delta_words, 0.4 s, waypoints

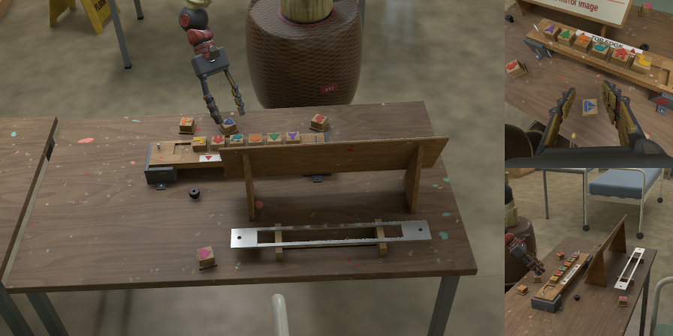R -142 1080 1336, 30 77 -56, -88 0 -47, 58. Base. Camera 1160, -5 70 72, 100 7 0

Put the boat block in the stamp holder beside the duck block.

R left 11 down 36 away 20 tipaway 0 close 16 B500500500
